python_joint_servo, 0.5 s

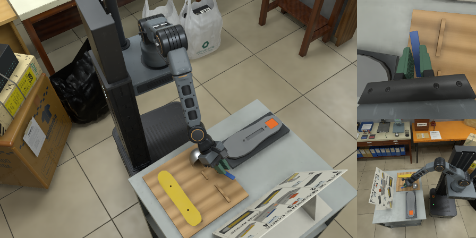R joints 96 53 92 101 20 54, 59 -614 76, 27 -64 -72, -91 -42 3, 15. Torso joints 518. Base. Camera -309 -1135 1301, 21 54 -81, 90 -43 -5
arm.servo_j([1.675, 0.919, 1.597, 1.770, 0.351, 0.938])
arm.gripper.move(0.015)
torso.move(0.518)
base.move(0.000, 0.000, 0.000)

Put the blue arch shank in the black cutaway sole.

arm.servo_j([1.638, 0.868, 1.630, 1.493, 0.553, 0.970])
arm.gripper.move(0.007)
